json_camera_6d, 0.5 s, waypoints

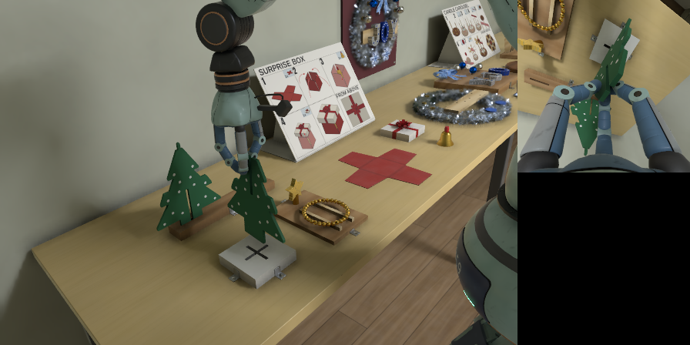R -30 -12 750, 9 89 44, -78 34 -53, 1, tips 0 -12 147, 5 5 146, -6 5 145. Base. Camera 1309, -10 -88 -46
{"arm": {"position": [-0.030, -0.012, 0.750], "rotation": [0.624, 0.291, -0.725, -0.776, 0.342, -0.530], "gripper": 0.001, "thumb": [0.000, -0.012, 0.147], "index": [0.005, 0.005, 0.146], "middle": [-0.006, 0.005, 0.145]}, "base": [0.000, 0.000, 0.000]}

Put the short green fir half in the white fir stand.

{"arm": {"position": [-0.030, 0.004, 0.738], "rotation": [0.677, 0.265, -0.687, -0.730, 0.363, -0.579], "gripper": 0.008, "thumb": [0.000, 0.006, 0.137], "index": [-0.013, -0.008, 0.131], "middle": [0.013, -0.007, 0.131]}, "base": [0.000, 0.000, 0.000]}
